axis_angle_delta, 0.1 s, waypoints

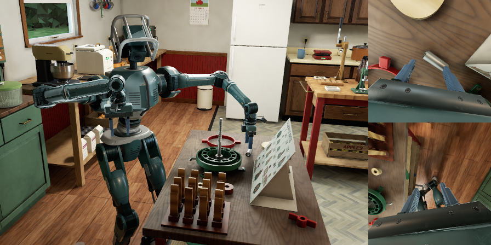R 362 -291 280, 2 1 -100, -47 -88 -2, 53. L 459 467 56, 2 0 -100, 78 -63 2, 70. Base. Camera 1517 -961 799, -70 63 -34, 66 75 2

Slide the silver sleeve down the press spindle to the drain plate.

right position: 0.0 0.0 -0.1; rotation: -0.34 -0.93 -0.13 0.9
left position: -0.4 0.7 -0.1; rotation: -0.44 0.29 0.85 17.2; gripper: 5.3
base: 0.0 0.0 0.0
